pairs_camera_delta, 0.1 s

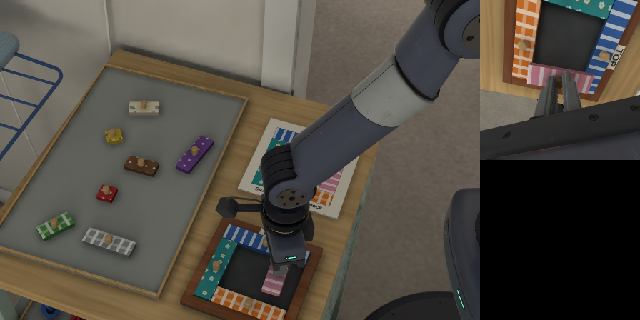R 61 165 1158, -2 64 77, -17 -76 63, 10. Base. Camera 1060, 1 -64 -77

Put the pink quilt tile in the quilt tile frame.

position x=+14 y=+12 z=+0 rotation rx=+0.0 ry=+2.0 rz=+2.4 grip=-10
